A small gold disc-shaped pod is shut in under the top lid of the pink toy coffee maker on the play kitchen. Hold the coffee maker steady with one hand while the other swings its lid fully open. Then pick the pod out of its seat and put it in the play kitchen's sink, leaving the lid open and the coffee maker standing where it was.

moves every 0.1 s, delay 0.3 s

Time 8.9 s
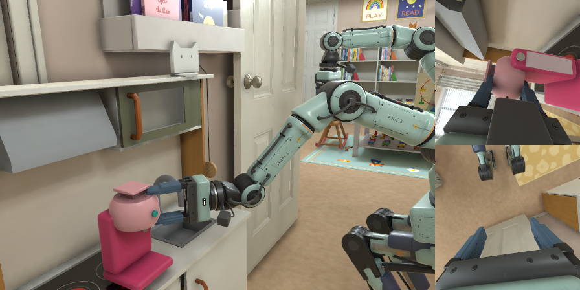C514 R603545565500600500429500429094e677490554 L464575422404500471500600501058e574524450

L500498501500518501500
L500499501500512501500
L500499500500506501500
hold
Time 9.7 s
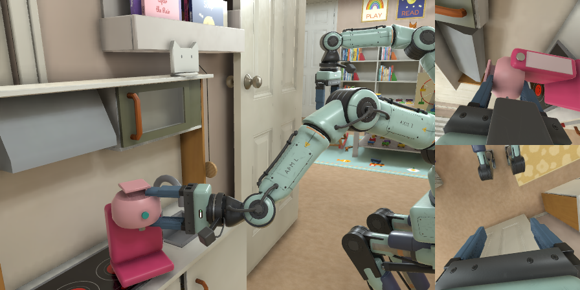C514 R603545565500600500429500429094e677489554 L465575422401501516501600500058e576528437

L500506500
L500506500
hold
L501501501500500501510
L500501501500500500506
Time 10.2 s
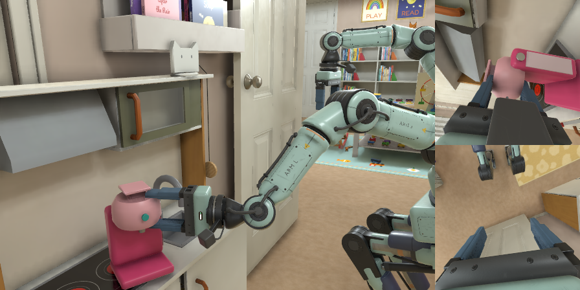C514 R603545565500600500429500429094e677489554 L465576422401501516501600500058e575529437

hold
L500503500
hold
hold
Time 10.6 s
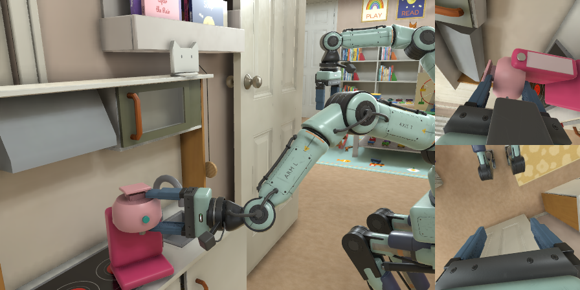C514 R603545565500600500429500429094e677489554 L465577422401500516500600500065e575529437

hold
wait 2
L503500499
L507500499
L515499497
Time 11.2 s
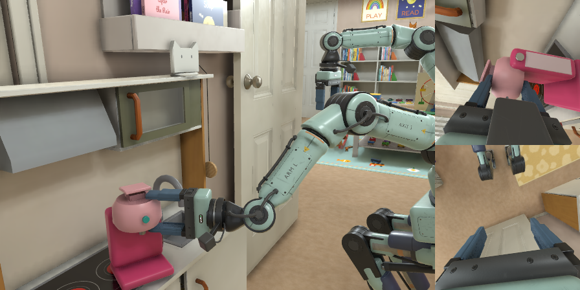C514 R603545565500600500429500429094e677489554 L465578422401500516500600500064e575530437

L521499497501500501504
L528500497506497500500
L530502500512493500508
L523502506522488499500
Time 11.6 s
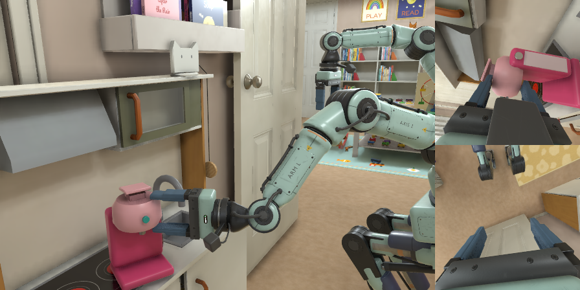C514 R603545565500600500429500429094e677489554 L468578422401500516500600500065e576528437

L513503511529484499507
L504505515534482498500
L501506515534481498506
L499506515535481498500
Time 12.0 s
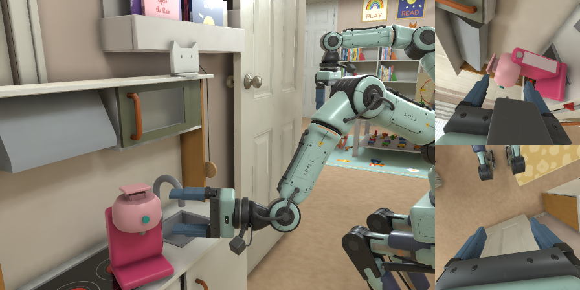C514 R603545565500600500429500429094e677489554 L477578422400499506500598518083e578521438

L498507515535480498503
L498508515535480498500
L497508515534480498500e501496509
L496508515535481498500
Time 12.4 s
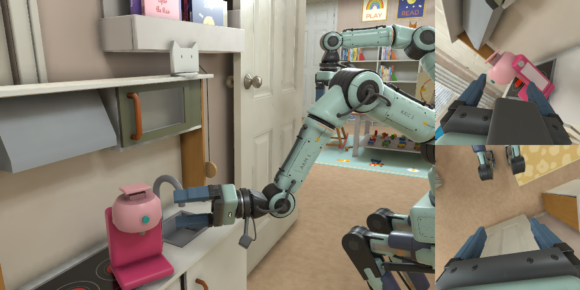C514 R603545565500600500429500429094e677489554 L478580427402503483492582557092e579517443

L495509515535481498500
L495509515535481498500
L495509516534481497500
L495509515532482497500
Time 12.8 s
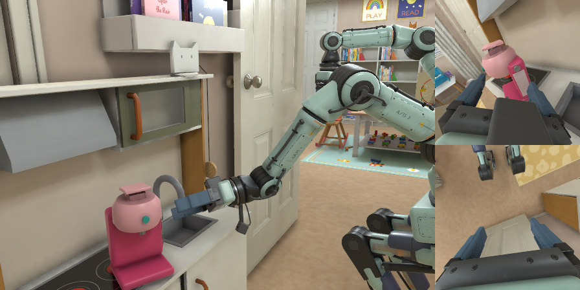C514 R603545565500600500429500429094e677490554 L477583433409517463477551583092e579516446

L495509514529484498500
L496507511522487499500
L498505507515491499500
L499502503
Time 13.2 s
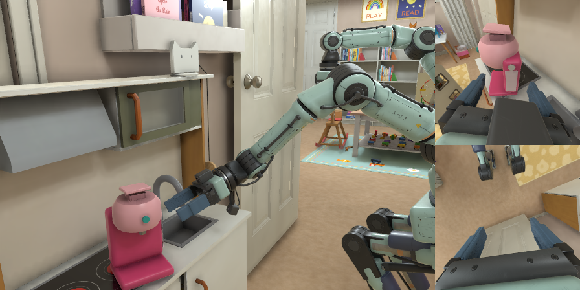C514 R603545565500600500429500429094e677490554 L475586439419537455457515589092e578516450

hold
L500500501501500500500
hold
L500500500
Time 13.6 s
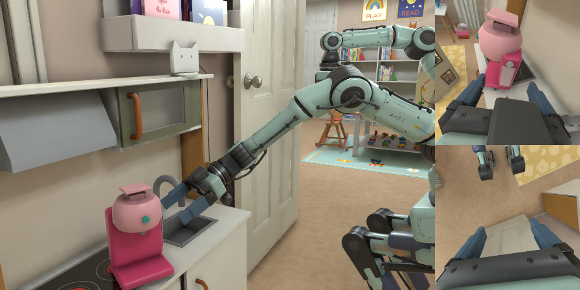C514 R603545565500600500429500429094e677490554 L474588441424546454448500585092e577518451

hold
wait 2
L497502498
L493505495
L485509491
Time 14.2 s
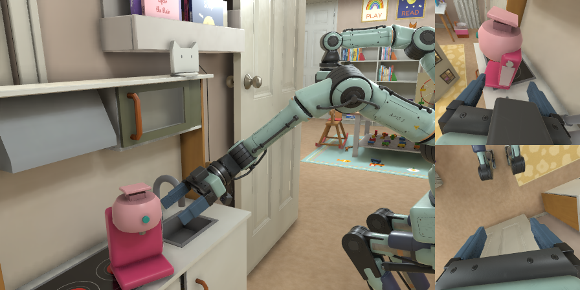C514 R603545565500600500429500429094e677490554 L474588441424546454448499586092e577518451

L478513487
L472517483
L470519482
L470518482
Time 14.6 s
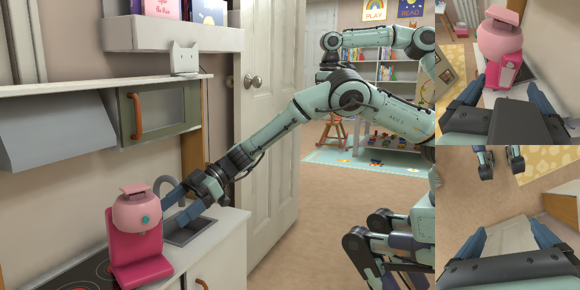C514 R603545565500600500429500429094e677490554 L471589440424546454448499586092e576520450

L473516484
L479512488
L486508492
L493504496
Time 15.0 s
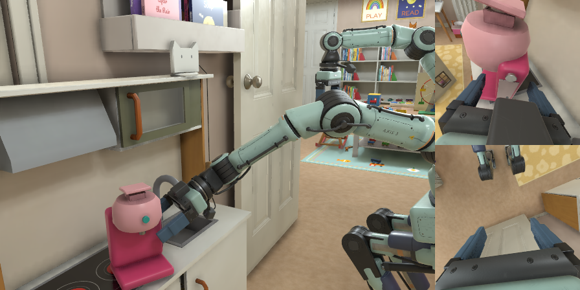C514 R603545565500600500429500429094e677490554 L461596433424546454448500585092e571533450

hold
hold
L500500500500501500460
L500500500500501500460
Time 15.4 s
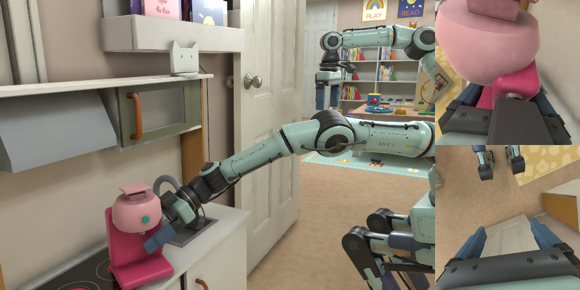C514 R603545565500600500429500429094e677490554 L455599430424546454448500585092e569544450

L500500500500500500460
L500500500500500500460
L500500500500500500490
L500500500500500500490
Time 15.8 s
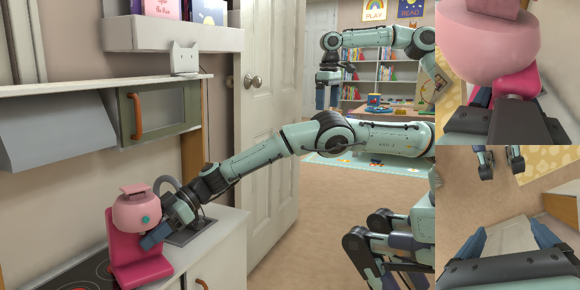C514 R603545565500600500429500429094e677490554 L455599430424546455449500586052e569544450

L500500500500500500490
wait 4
R499501498500500500491 L500497500
R498502494499500499474 L501494500500501500500
R496504485497500498500 L506490499499506500500
R493506476496501498500 L513486497499512501500
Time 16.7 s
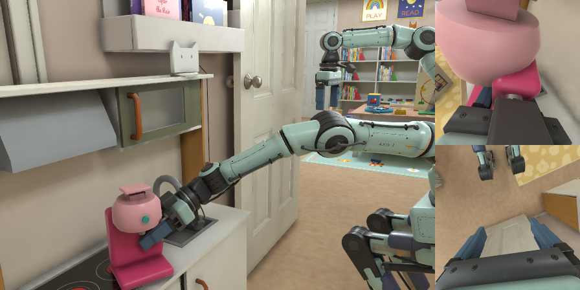C514 R603545565500600500429500429094e677490554 L455599430424546455449500586049e569544450

R492507471495501498500 L522489499499518501500e518453474
R491507472496501498500 L529493503500523500500e522455466
R492507473496500497500 L533498508501526499500e525466454
R492507475496500497500 L536498514501528499500e528475447
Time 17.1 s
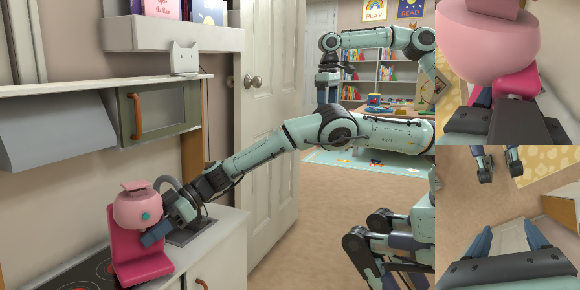C514 R602546560502600497429499430068e675490553 L457597429421546459454500589049e570537448

R493507476496501497500 L538498521501531500500e531486441
R493506477496501498500 L541496528500534500500e535496436
R493506477496501498500 L546496533500538500500e540512429
R493506476496500498500 L550494536501540501500
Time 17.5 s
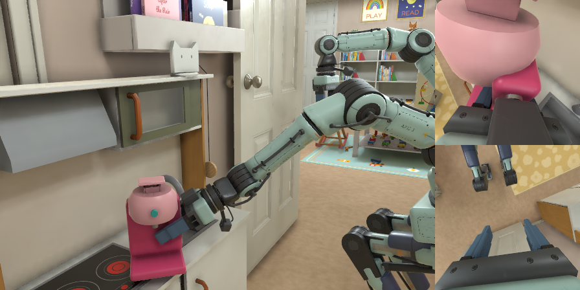C514 R599549550505600492428498430068e671492551 L468596431413547485483500599049e579523433

R493507476495500498500 L552493536501541502500
R493506475496501498500 L554492534501541502500
R493506475496501497500 L557493532501541502500
R492507473496501497500 L560496531501541502500
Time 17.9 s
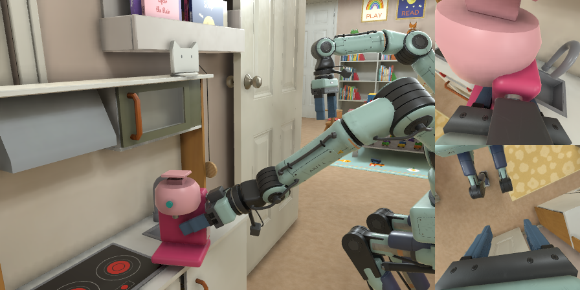C514 R596551542508599487428497431068e667494549 L484596443416548525528499596049e593525409

R492508472496500497500 L564499530501541502500
R492508470496501497500 L567502529501541502500
R492508469496501496500 L571504527502542501500
R491509468496501496500 L574506526502542500500
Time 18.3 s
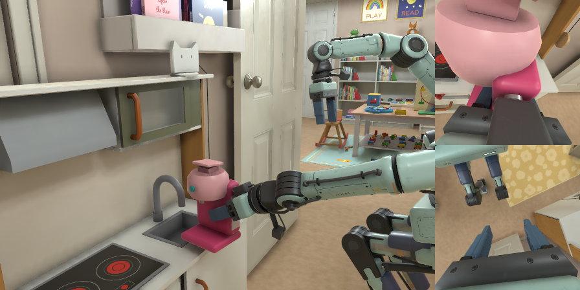C514 R594553533511598482427496432068e662496547 L505594456439548563571499570049e607547390

R490509467496500495500 L577508524502542500500
R490509465496501495500 L579509522502542500500
R490510463496501495500 L581511520502542500500
R490510462496501495500 L582512518502542500500
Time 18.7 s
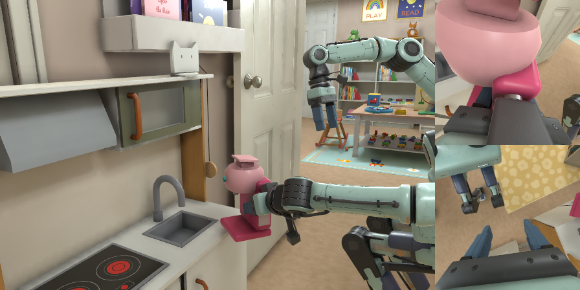C514 R591556522516596477426496433068e656499543 L530596466477547585597500526049e612561387

R490510462496501495500 L584513517501542500500
R490510463496501495500 L581513515501541500500e490511507
R490509465496501495500 L576512514501538500500
R492508470497500496500 L563510511502532500500
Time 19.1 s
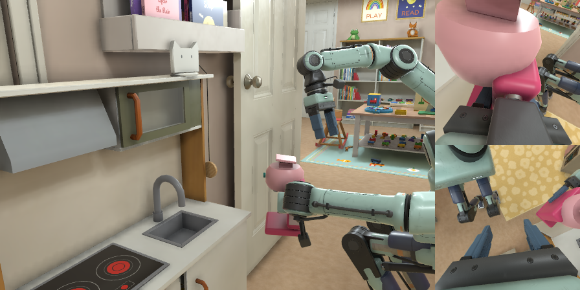C514 R587560508522594472425498434068e649505536 L559601473522547585597500475049e611565388

R494506479498500497500 L546507508502523499500
R497503487 L527503505502514499500
L512501503502507499500
hold
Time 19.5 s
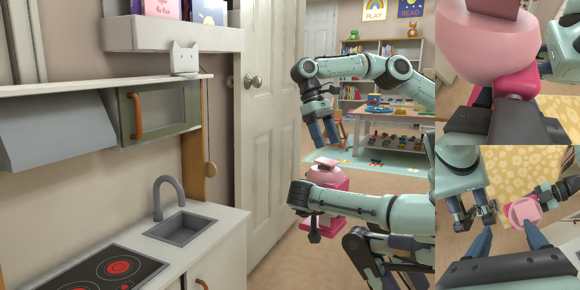C514 R584563496527591468425500434068e641513528 L586606478559548566575499434049e607568390

R500500500 L500499501
hold
L500499500
hold
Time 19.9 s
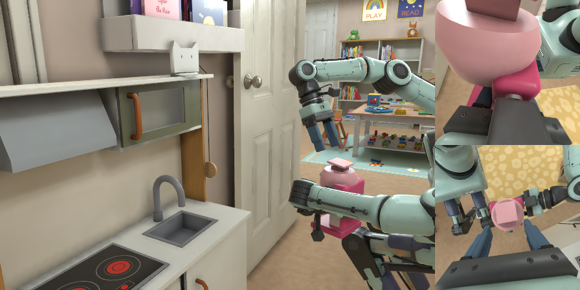C514 R583564493528590467425500434068e640516526 L593607479567546558565500424049e605569392

hold
R501503499500500500497
R502506498500500500496
R504511495
R505516494500500500497
R507519492
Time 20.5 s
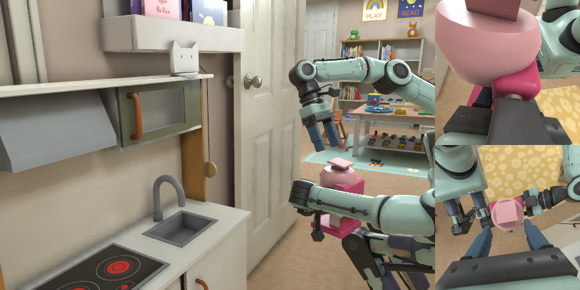C514 R583564492528590467425500434065e640515526 L593607479567546558565500424049e605569392

R507520492
R506515494
R504510496500500500497
R502505498500500501496
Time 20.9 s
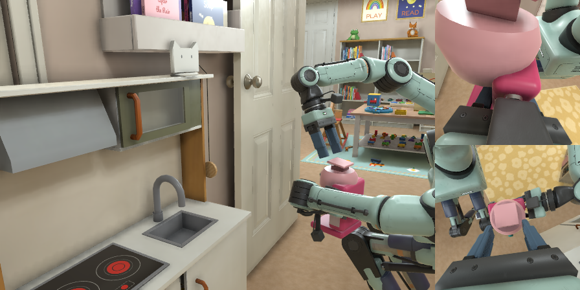C514 R585569490529590467425500434061e641514527 L593607479567546558565500424049e605569392

hold
R500500499500500500497
R500500500
R500500500500500500497
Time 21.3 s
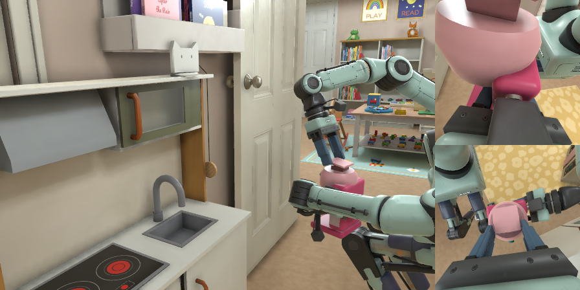C514 R586573489528590467425500434057e642513528 L593607479567546558565500424049e605569392

hold
hold
R500499500500500500496
R501497500500500500509
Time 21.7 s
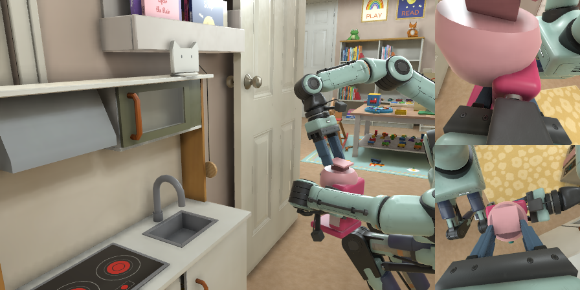C514 R586574488528590467425500434054e642513528 L593607479567546558565500424049e605569392

R501493499
R503487497
R506480493
R510477489
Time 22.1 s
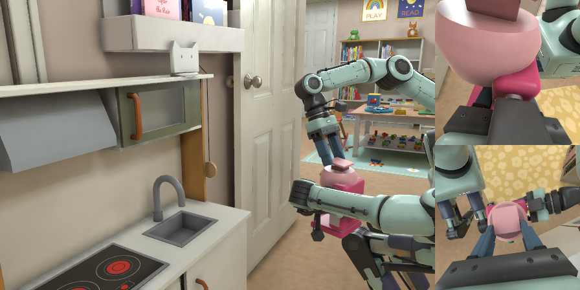C514 R587573488528591468425500434054e642512528 L593607479567546558565500424049e605569392

R513478485
R515483483
R515488483
R512493486
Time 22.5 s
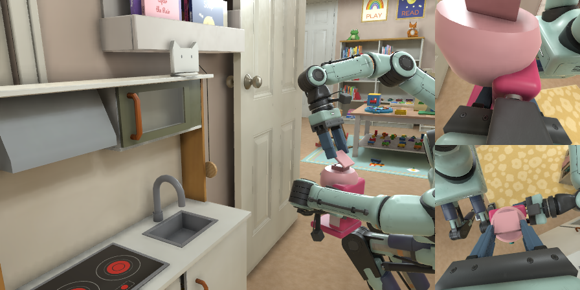C514 R589567486527591468425500434054e644510527 L593607479567546558565501424049e605569392

R508496490
R504499495
R502499498499500499540
hold
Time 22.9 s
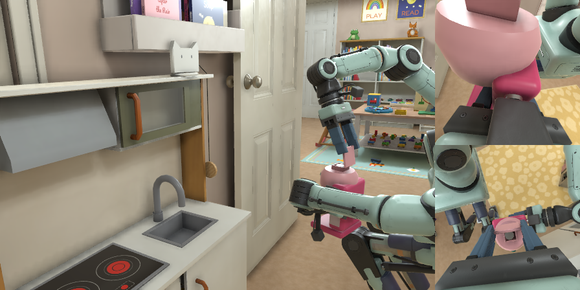C514 R594563480528591468425500434054e647505526 L593607479567546558565501424049e606569392

hold
hold
hold
hold
hold
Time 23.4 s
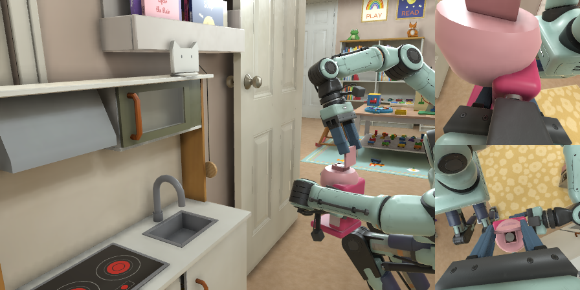C514 R594563480528590468424500434054e647505526 L593607479567546558565501424049e606569392

hold
hold
R499497502
R497493503
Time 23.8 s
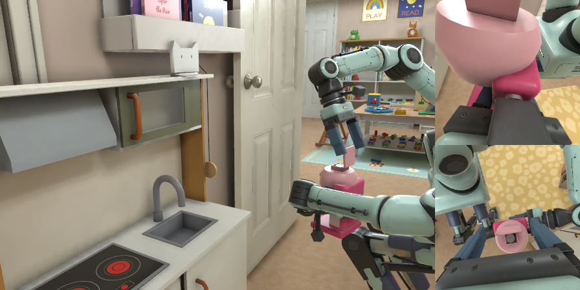C514 R594563480528590467425500434094e647505526 L593607479567546558565500424049e605569392

R494486508499502499500
R491484511498507496500
R489493516495516489500
R488507517492525483500
R487519517490531479500
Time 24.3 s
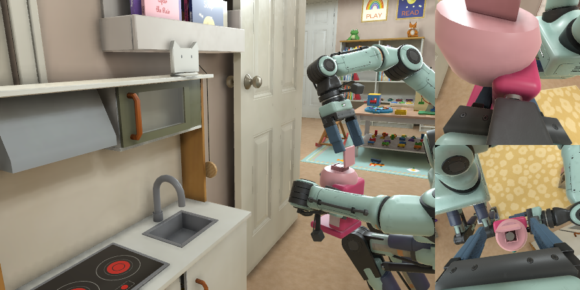C514 R594560481529590467424500435094e647505526 L593607479567546558565500424049e605569392

R486522513490533478500
R484523507490533478500
R483523503490532478500
R484520500491529481500
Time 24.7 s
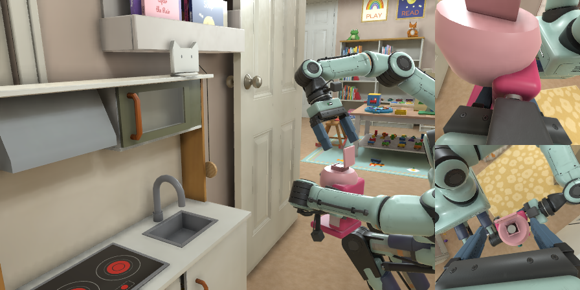C514 R589561486533581452411510456094e643511531 L593607479567546558565500424049e605569392

R486517499492525484500
R490512499494518489500
R493508500496512492500
R496504500
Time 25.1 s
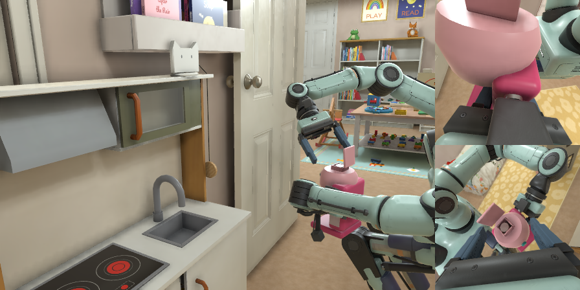C514 R583569488529565430406533491094e640519538 L593607479567546558565500424049e605569392

hold
hold
hold
hold
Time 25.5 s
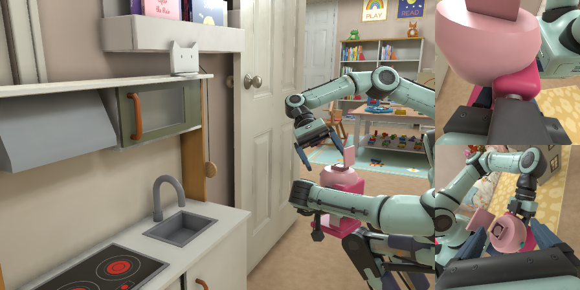C514 R580572488523558422410543506094e640521541 L593607479567546558565500424049e605569392

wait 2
R502503495
R503507490
R504509487501500500500
R503508488
R502508493
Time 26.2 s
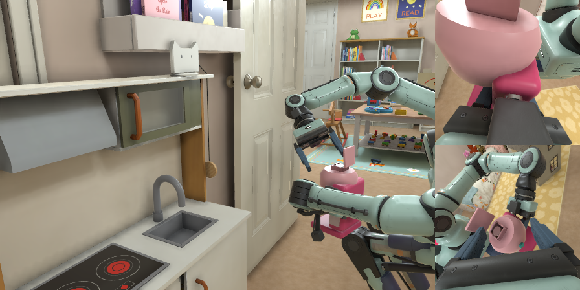C514 R580573488523558422410543506094e640521541 L593607479567546558565500424049e605569392

R501509497500501500500
R499509499
R497507500
R495504500500500503500
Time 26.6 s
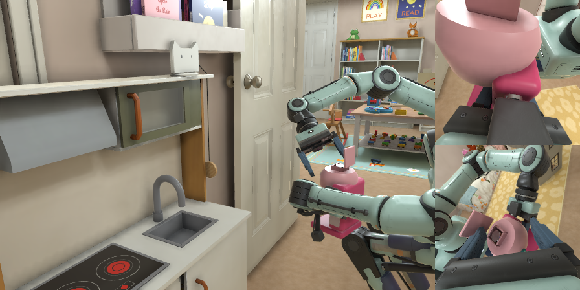C514 R581575484523559422410543506094e639521540 L593607479567546558565501424049e606570392

R494501501501500506500
R495499500501500510500
R495498500501500512500
R496497500501500510500
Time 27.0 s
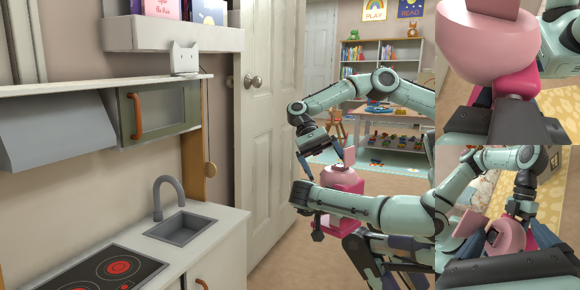C514 R581578483522558422410543506094e639522540 L593607479567546558566500424049e605569392

R496498501
R497498501
R498497500
R498496500
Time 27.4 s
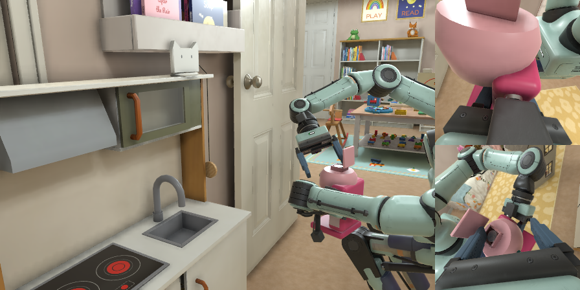C514 R579577484516561422406532506094e641519541 L593607479567546558566500425049e605570392

R498496500
R497496501
R497496501
R496496501
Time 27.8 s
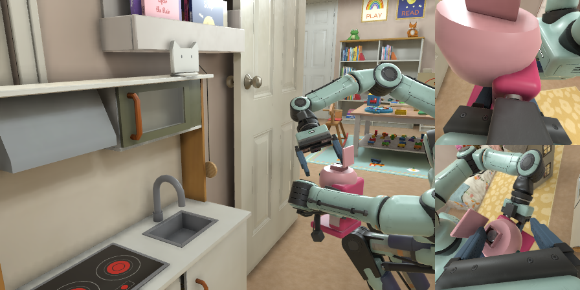C514 R579576484515562423405531506094e641518541 L593607479567545558566499425049e605569392

R496497500
R496497500
R496498500
R495498501
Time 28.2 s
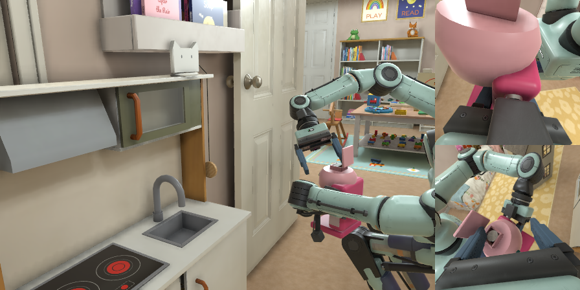C514 R578575484515562423405531506094e641518541 L593607479567545559566499425049e605570392

R496499501
R496499501
R497500501
R498497500
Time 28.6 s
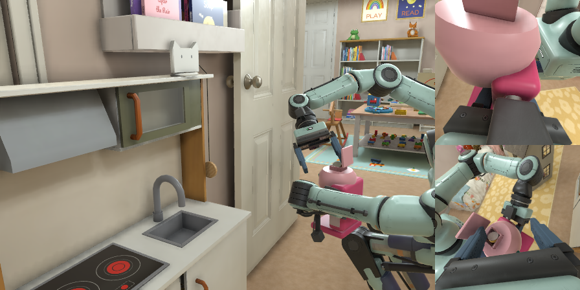C514 R577574484515562423405531506094e640519540 L593607479567545558566499425050e605569392

R499496500
R501492499
R503490499
R503492499
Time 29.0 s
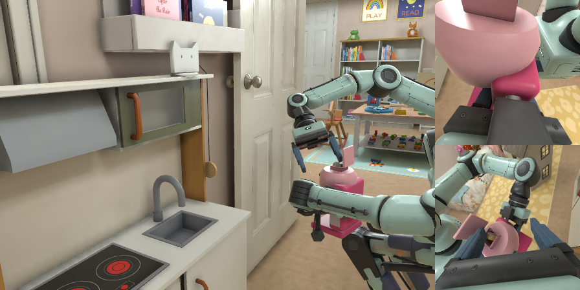C514 R576573484515562423405531507094e640520540 L593607479567546558565500424049e605569392

R502496500
hold
hold
R499495505
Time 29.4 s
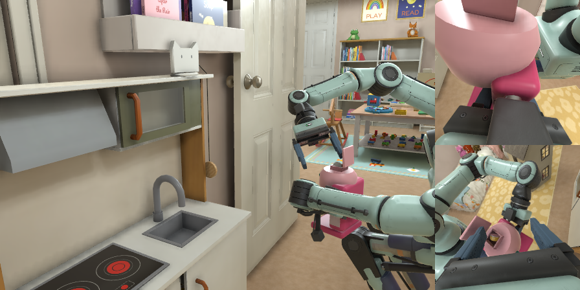C514 R577570484514562423405530507094e641518540 L593607479567546558565500424049e605569392

R498489513 L499499500
R495479527 L493498499500497500500
R495471539 L484496498500492500500
R500466551 L469493495500484500500
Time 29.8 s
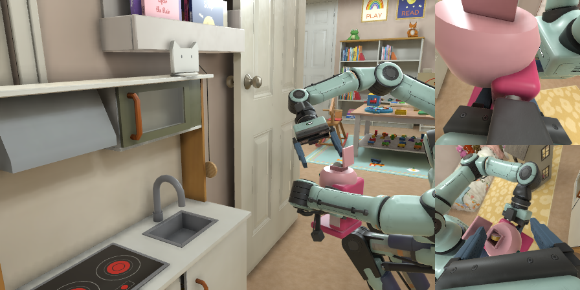C514 R577569485514562423405530507094e641518540 L593607479567546558565500424049e605569392

R510468557 L454491493500476500500
R523477556 L438488490500469500500
R532488548 L428486488501464500500e513496492
R530496534 L422485485501462500500e510496494
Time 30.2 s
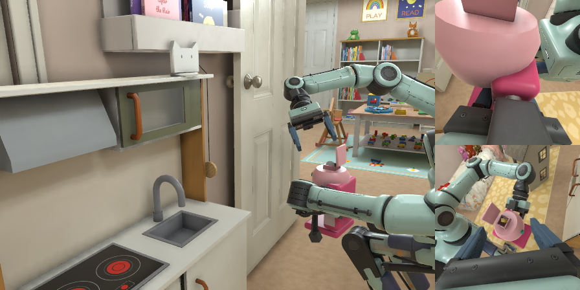C514 R576559499514562423405530507094e642518543 L586605478559546566574500433049e607569391

R522500522 L420485484501461500500e508495495
R511501511 L420486483500460500500e506493496
L421487481500459500500
L422487479500459501500
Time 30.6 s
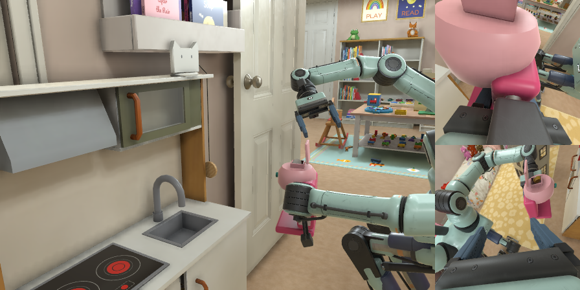C514 R586555515514562423405530507094e651511553 L561601474526546585596500471049e611567388

L424489476500459501500
L427491475500460501500
L429492473500459500500
L432495471500459500500
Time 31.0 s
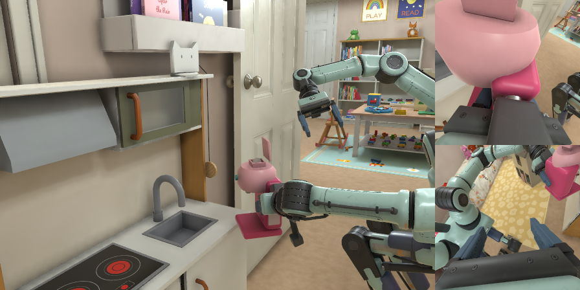C514 R587555517514562423405530507094e653509555 L532596467482546587598499521049e612563387

L435496470500459500500
L440499468500460501500
L443500467499460501500
L446502465499460500500
